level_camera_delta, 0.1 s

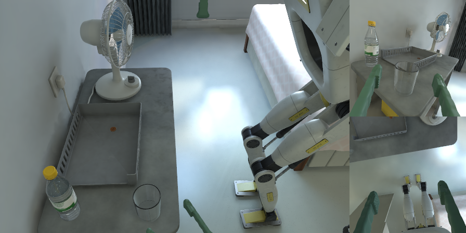R 77 331 823, 0 100 0, -4 0 100, 124. L -10 689 332, -65 6 76, 76 2 65, 108. Camera 801, 0 69 72, 100 0 0

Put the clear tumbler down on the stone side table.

R500500500 L506491492501501501500
